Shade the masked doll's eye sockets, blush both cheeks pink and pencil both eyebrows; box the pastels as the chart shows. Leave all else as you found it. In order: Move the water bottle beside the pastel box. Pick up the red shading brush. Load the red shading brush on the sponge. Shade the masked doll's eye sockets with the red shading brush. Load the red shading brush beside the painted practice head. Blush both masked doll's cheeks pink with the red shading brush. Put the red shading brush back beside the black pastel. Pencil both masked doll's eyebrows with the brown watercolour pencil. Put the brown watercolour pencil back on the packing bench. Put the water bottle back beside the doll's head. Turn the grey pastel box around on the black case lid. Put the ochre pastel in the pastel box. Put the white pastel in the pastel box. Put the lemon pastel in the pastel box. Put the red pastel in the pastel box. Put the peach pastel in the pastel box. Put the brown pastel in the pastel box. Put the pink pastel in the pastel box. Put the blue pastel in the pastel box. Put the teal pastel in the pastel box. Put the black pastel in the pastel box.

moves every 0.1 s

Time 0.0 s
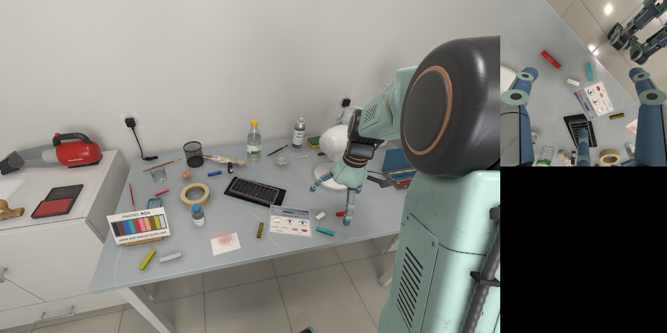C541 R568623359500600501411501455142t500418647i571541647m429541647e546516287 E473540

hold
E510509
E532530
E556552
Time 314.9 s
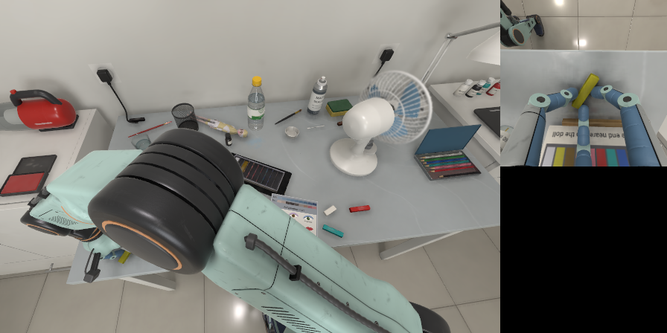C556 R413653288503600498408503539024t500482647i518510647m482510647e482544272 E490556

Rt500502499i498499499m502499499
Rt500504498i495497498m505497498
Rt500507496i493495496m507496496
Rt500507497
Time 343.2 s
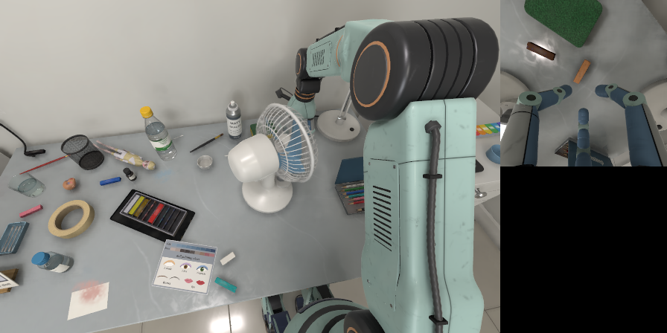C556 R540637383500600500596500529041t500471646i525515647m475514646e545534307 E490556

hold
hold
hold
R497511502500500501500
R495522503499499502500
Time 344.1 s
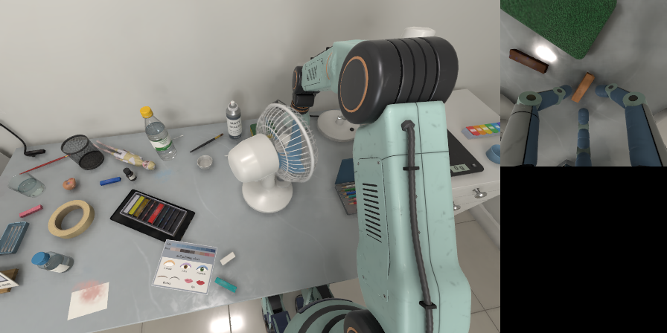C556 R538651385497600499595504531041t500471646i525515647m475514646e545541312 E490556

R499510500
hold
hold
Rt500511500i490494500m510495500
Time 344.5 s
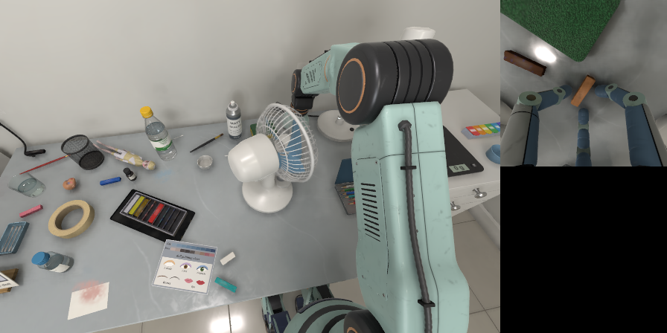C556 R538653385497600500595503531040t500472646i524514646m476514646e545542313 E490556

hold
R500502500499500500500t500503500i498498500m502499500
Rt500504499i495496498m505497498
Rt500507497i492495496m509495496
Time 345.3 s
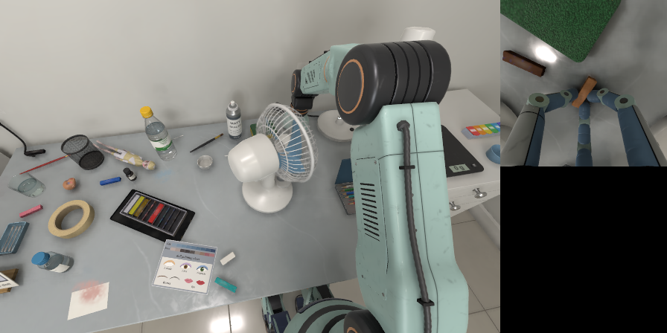C556 R538653385497600499595504531015t500482646i512508644m489508644e545543313 E490556

Ri499496499m501496499
hold
hold
R500488500
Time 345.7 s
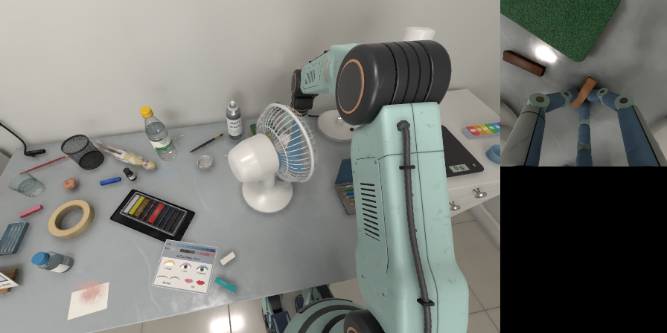C556 R538653385497600499595504531015t500482646i512508644m488508644e545543313 E490556

R499475500
R499461500i499495499m500496499
R499451500
R500443500500499500500
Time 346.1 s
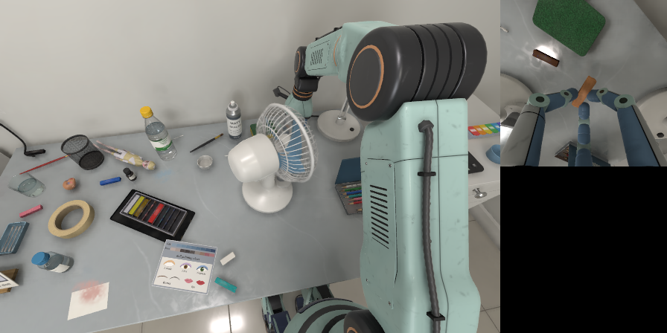C556 R537634385497600499595504531015t500482646i512507645m488508644e545536308 E490556

R499441500
R498439500
R495442499499498500500
R482453497500491500500i500495499m499496500
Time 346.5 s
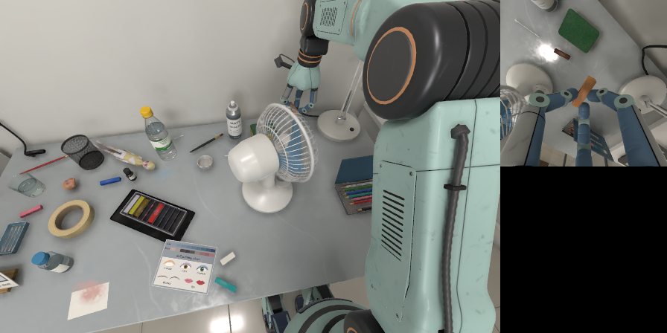C556 R535609384497600499594503534015t500482646i512507645m488508644e545528301 E490556

R466465495500483500500
R452480493500477500500
R444494492501473500500
R441500491501471500500
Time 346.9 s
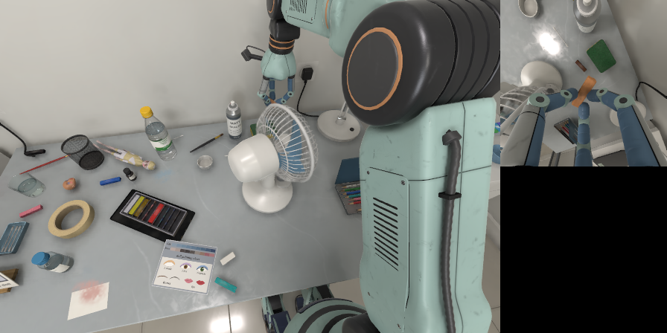C556 R514602381497600499576502565015t500482646i512507645m488508645e538527298 E490556

R441501490501471500500
R440500489500471501500
R441500488500471501500
R443500485501470500500
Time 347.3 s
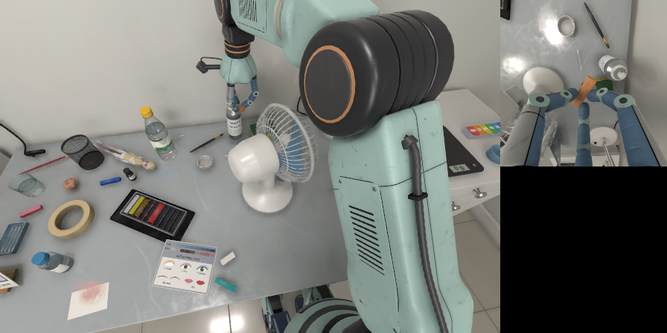C556 R488601376498600499540502592015t500482646i512507645m488508645e528530299 E490556

R443501480501469500500
R445500475501470501500
R448500471500470501500
R449500467500469500500
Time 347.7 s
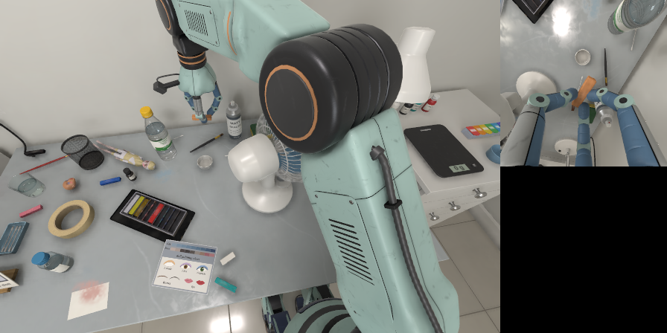C556 R465602365499600499495500600015t500482646i512507645m488508645e518532296 E490556

R452500464500469500500
R456500460500470501500
R459500456500470501500
R462499454500471500500
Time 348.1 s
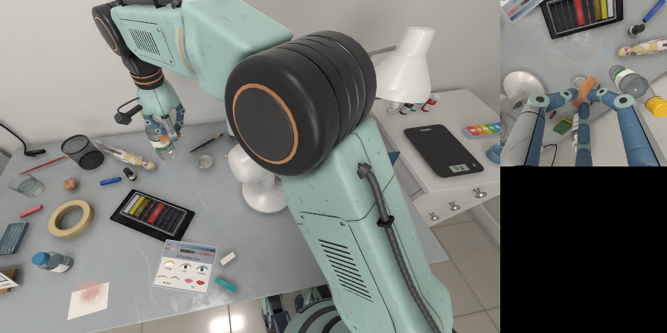C556 R446602347499600500451500587015t500482646i512507645m488508645e510531289 E490556

R463499453500471500500
R465500453500471500500
R465501452500471500500
R467506455500471500500
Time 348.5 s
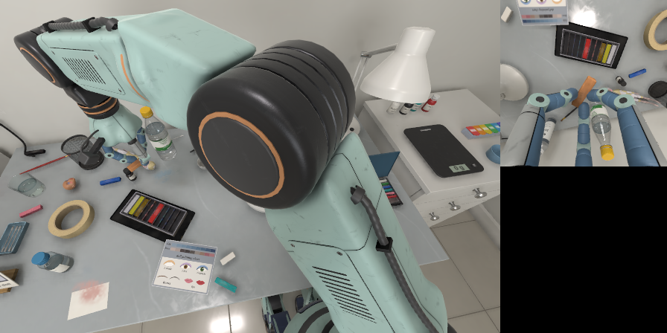C556 R430602326500600501418500558015t500482646i512507645m488508645e504529281 E490556

R469515459499473500500
R479533472499483500500
R488549484
R495553494500499501500
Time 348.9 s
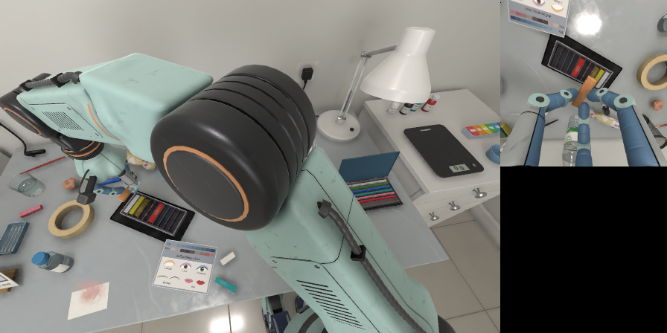C556 R422618316500600500408500539015t500482646i512507645m488508645e497532278 E490556

R498548498500499501500
R500536500
R500522500
R500512500
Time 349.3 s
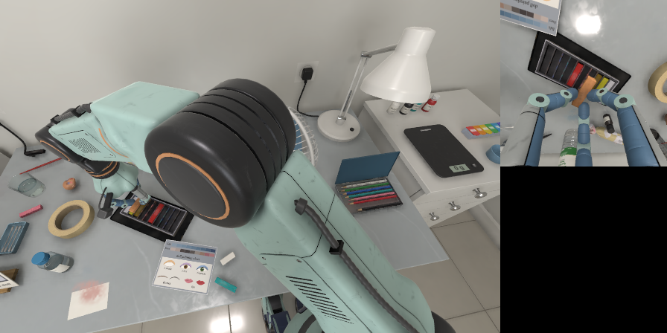C556 R422632315500600500408500538015t500482646i512507645m488508645e494536280 E490556

hold
hold
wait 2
R499503500504499502500
R498507500508499504500
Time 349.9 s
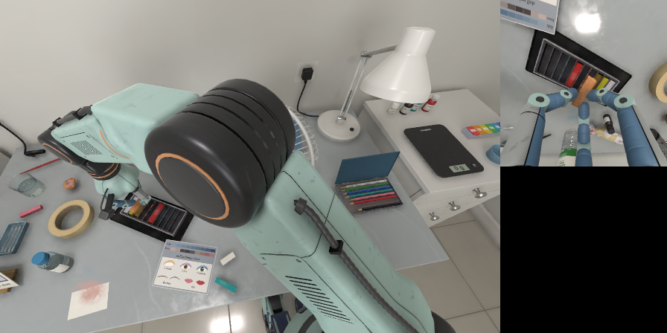C556 R421633315498600502407498538015t500482646i512507645m488508645e494536280 E490556

R498510500513498505500
R496513500517498507500
R495515499519497508500
R495515499520497508500
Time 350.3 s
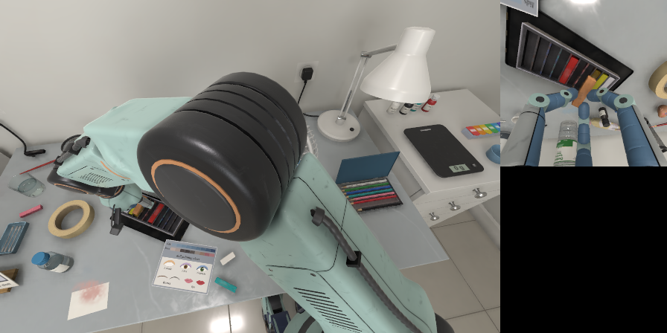C556 R419638316489596525407481532015t500482646i512507645m488508645e495532276 E490556

R497513499517497507500t500507497i501496500m499496500
R497511499513497506500
R498512500
R499513500502500501500
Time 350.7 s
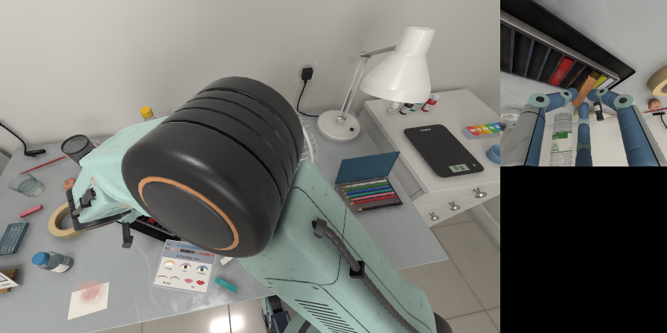C556 R418643316480589542408468524015t500482646i512507645m488508645e494532273 E490556

R500512500
R500508500
R503505499
R505502499
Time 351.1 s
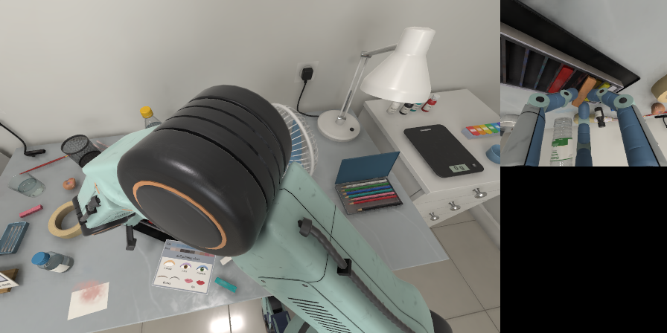C556 R418647316480589542408468524015t500482646i512507645m488508645e493533274 E490556

R503500500499501497500
R500499500498503493500
R498500501495504489500t500505498i496498498m504498498
R497501502492505486500
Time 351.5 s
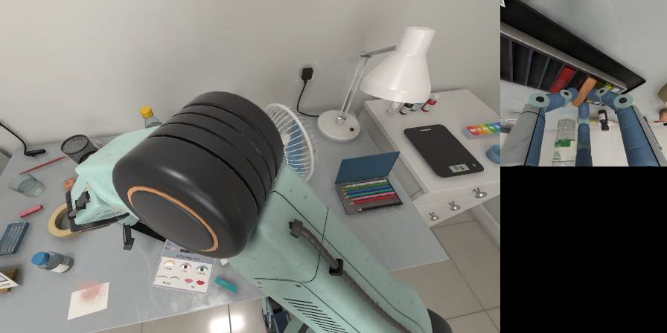C556 R419647316490591539407478529015t500482646i512508645m488508645e490536274 E490556

R496504503490505487500
R496505503490505488500t500507498i497496498m503496498
R497504502493503493500
hold
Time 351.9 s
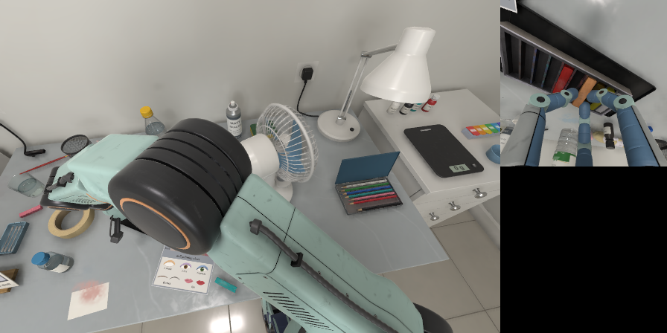C556 R418649317508596527407497537014t500482647i511508645m489508645e484545276 E490556

hold
hold
Rt500506497m502495498
Rt500502499i499498499m501498499
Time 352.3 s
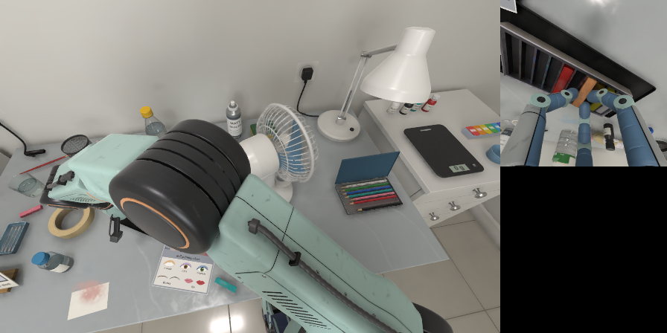C556 R418649317508596526407498537014t500482647i511508645m489508645e484545277 E490556

Rt500499500i501500500m499500500
Rt500497500i503502500m497502500
Rt500496500i504502500m496502500
hold
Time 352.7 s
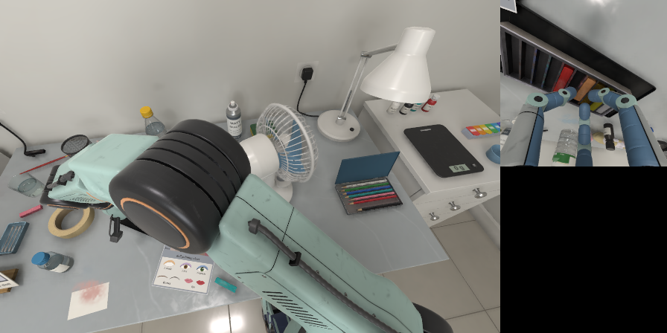C556 R418649317508596526407497537021t500478647i513510645m486510644e484545277 E490556

Ri504501501m497501501
Ri504501502m496501502
Ri504501502
Ri504502502m497501501
Ri505502502
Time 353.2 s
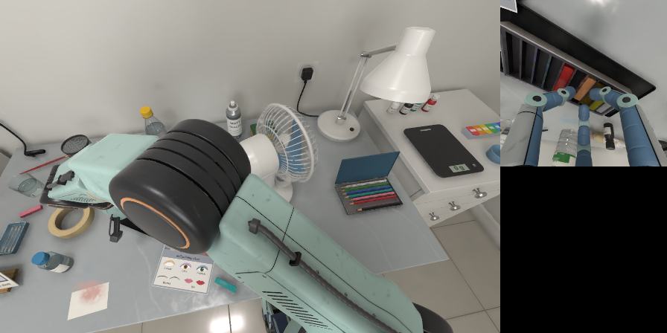C556 R418649317508596526407497537026t500477647i516510645m482511646e484545277 E490556

hold
Ri506502502
hold
R500498500t500498500i509504502m498501500
R500488500i510504502
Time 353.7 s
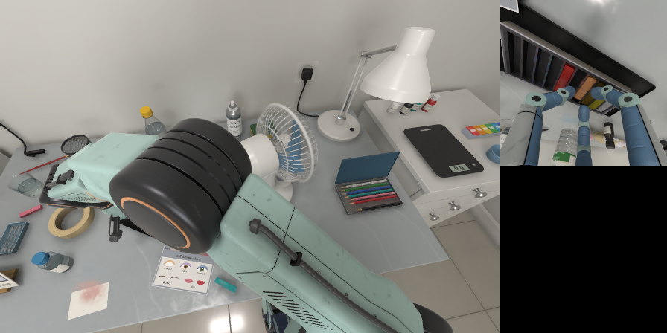C556 R418648317508596526407497537031t500476647i521512647m481512646e484545277 E490556

R500475500i509504502m498501500
R501459501i501500500
R501449502500501501500i497499499m499500500
R501442503
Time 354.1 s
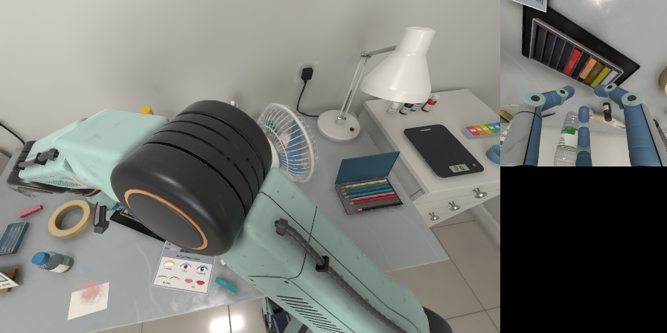C556 R418629318507596527407496537035t500475647i523513647m479512646e489538275 E490556

R501439503499501500500
R501439502
R501439503500501500500
R502441503
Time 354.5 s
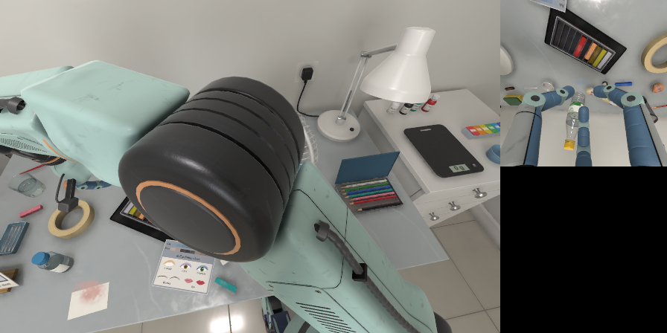C556 R419603319507596526408496538034t500475647i522513646m479512646e495531272 E490556

R502439504500501500500
R504440505
R509446510499503501500
R522461522497509505500
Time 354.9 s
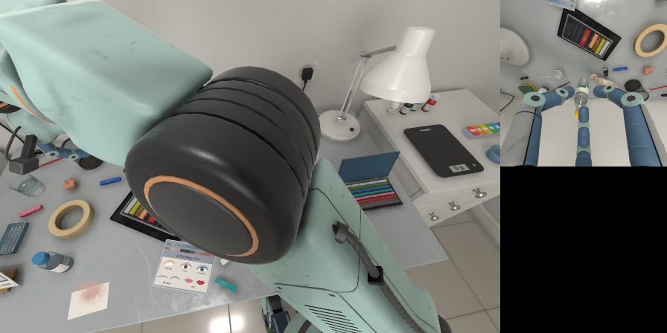C556 R423578322506597524409495542034t500475647i522513646m479512646e497529272 E490556

R534477535495514509500
R542489542494516510500
R544497543493517509500
R544501542493517508500
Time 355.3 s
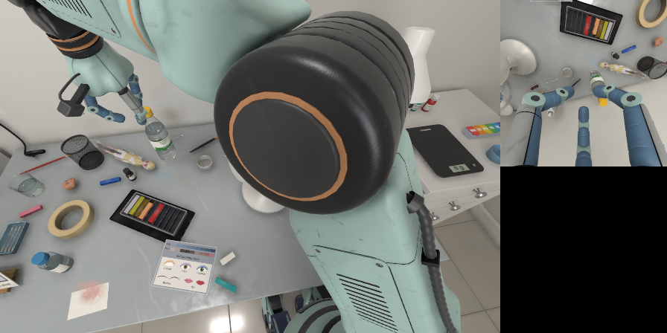C556 R440574339496599514423488563034t500475647i522513646m479512646e510523278 E490556

R545501542493517508500
R548500541492518508500
R549500539492518508500
R550500536492517507500
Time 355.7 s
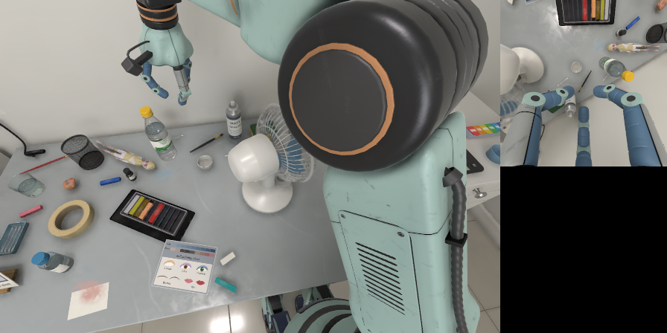C556 R458574354488599506441488580034t500475647i522513646m479512646e521522284 E490556

R552500534491518506500
R552500531490517506500
R554500530490517506500
R556500528489517505500
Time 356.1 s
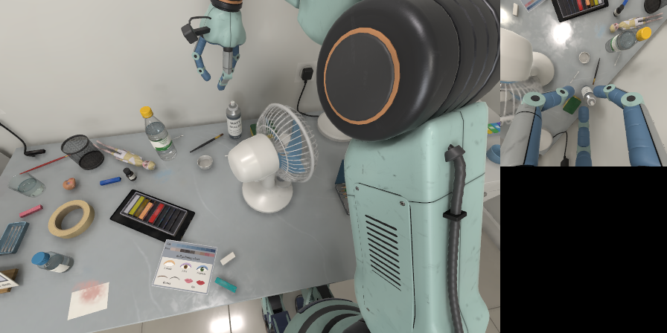C556 R484574369477597495468498595034t500475647i522513646m479512646e530523292 E490556

R557500526489518504500
R557501524489517504500
R555504522488516503500
R553514521488515503500
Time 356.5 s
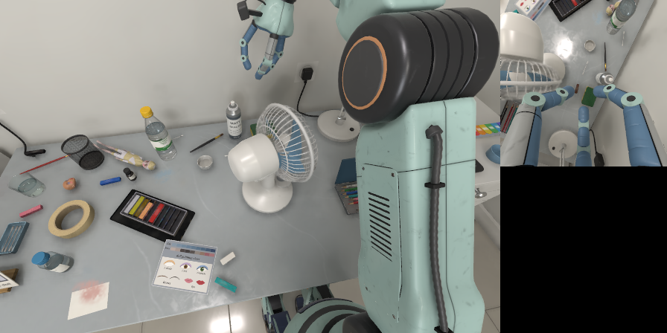C556 R508575379469594485492514599034t500475647i522513646m479512646e540530303 E490556

R545527519490513502500
R528543511494508501500
R512555504497503500500
R505560500
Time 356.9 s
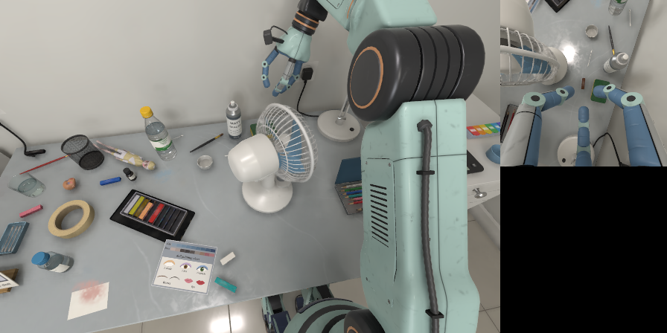C556 R518595383465591480502522597034t500475647i522513646m479512646e546536309 E490556

R503560501500501499500
R503560501
R503558500500501500500
R503555500
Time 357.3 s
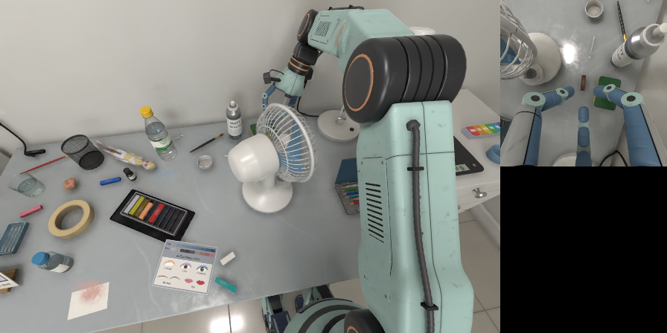C556 R520621383465591480503523597034t500475647i522513646m479512646e546540312 E490556

R503547500500501500500
R502535500
R501523500
R500510500
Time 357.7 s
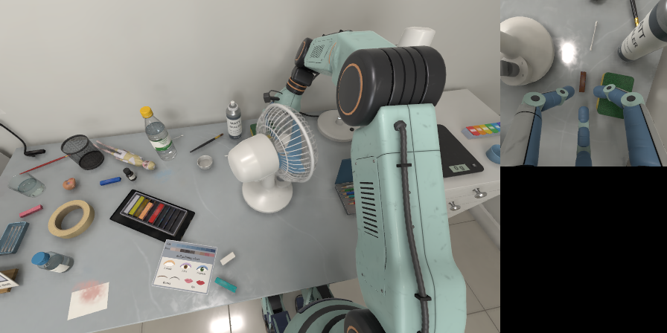C556 R520635383465591480504523597034t500475647i522513646m479512646e546545315 E490556

R500502500
R500500500
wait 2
R499501500
R495507496
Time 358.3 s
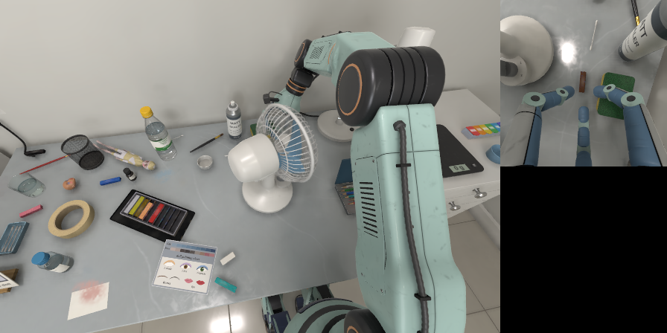C556 R520635383465591480504523597034t500475647i522513646m479512646e546545315 E490556

R489515493
R485521490
R483525489
R487522492
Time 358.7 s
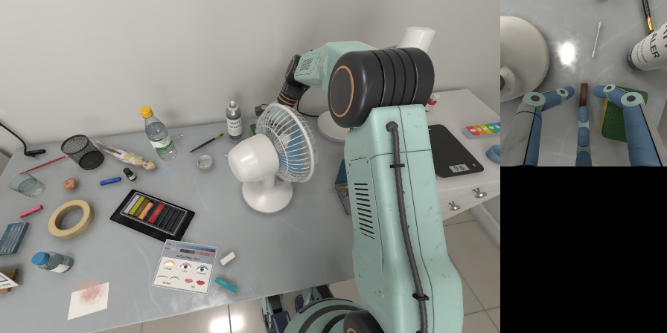C556 R514645379465591480504523597034t500475647i522513646m479512646e543546316 E490556

R493517496
R497509499
hold
R500500500
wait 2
R500501500
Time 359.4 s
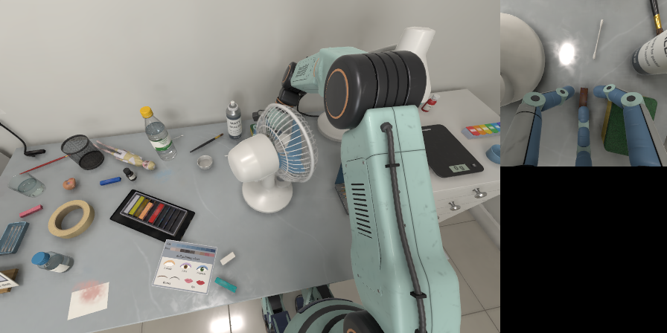C556 R513648378465591480504523597034t500475647i522513646m479512646e542547316 E490556

hold
R500501500
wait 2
R500501500
R500501500499501500500m499500501
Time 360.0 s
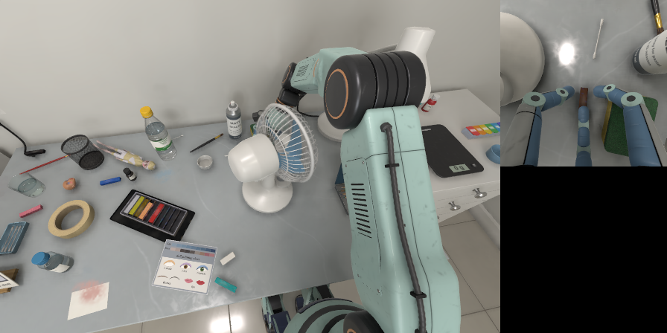C556 R513648379465591480504523597033t500475647i522513646m479512646e542548317 E490556

hold
R500501499500500500500
Rm498501501
Rm497501501
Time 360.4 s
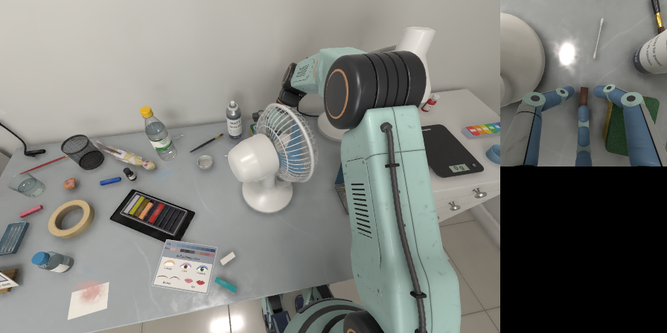C556 R513648378465591480504523597033t500475647i522513646m480512646e542547317 E490556

hold
R504501501500500499500
R510502502501500496500m496502501
R514503502502500495500
R515504502502500495500
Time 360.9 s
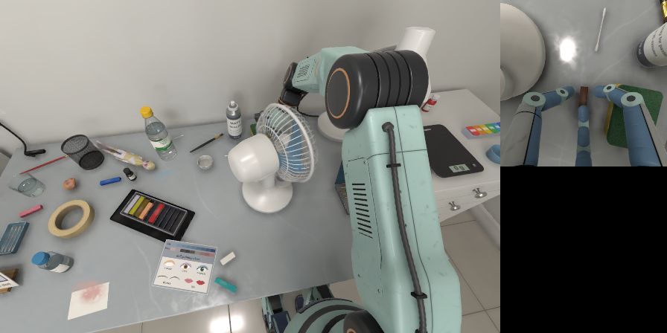C556 R516649379469593481505521598032t500475647i522513646m481511645e543547316 E490556

R515504502502499494500m494503502
R515504502502499494500m493504503
R515505502502500495500m492504504
R515505502501500495500m491505504
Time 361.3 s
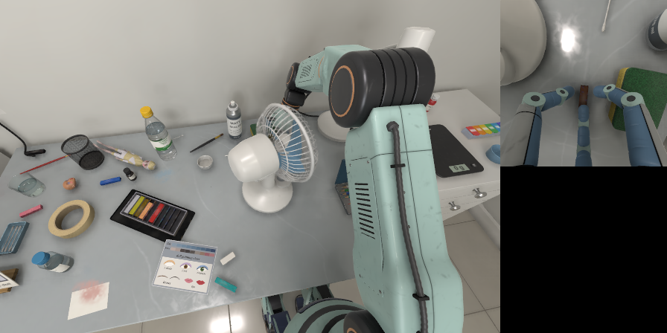C556 R522650380476596484506518598031t500475647i522513646m483510644e544546316 E490556

R515504502501500494500m489506505
R516504503502500494500m487507505
R516505502502500494500m486508505
R516505502501499495500m485508506
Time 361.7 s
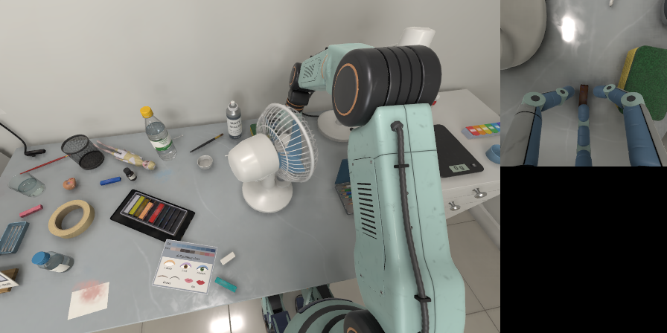C556 R530650381485598487507514599030t500475647i522513646m484509644e544545315 E490556

R515504502501499495500m484509506
R514504502501500495500m483509506
R510504502m482510506
R504505501500500499500m482509506
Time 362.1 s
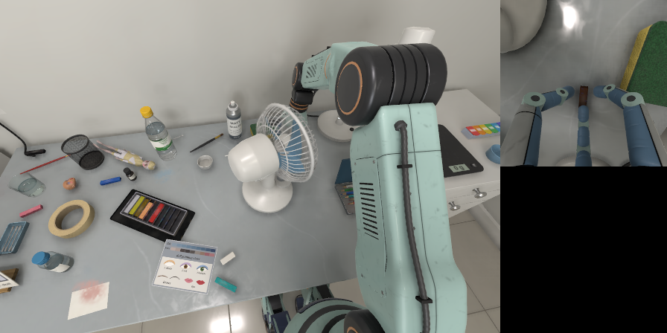C556 R535650382491599489508512599033t500475647i522513646m480511646e545544315 E490556

R501505500m484509505
Rm484510505
hold
R500499500t500496500i503501500m481512504
